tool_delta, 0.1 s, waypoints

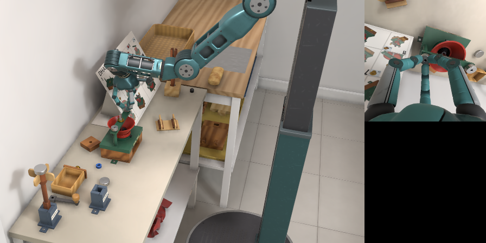R -183 1058 1576, -1 100 0, -49 -1 -87, 13, tips 0 -16 152, 13 8 152, -12 7 152. Base. Camera 1229, 2 58 81, 100 -4 0

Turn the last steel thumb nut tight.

R500500494501501443502t500501500i500500500m499501500 B500500500
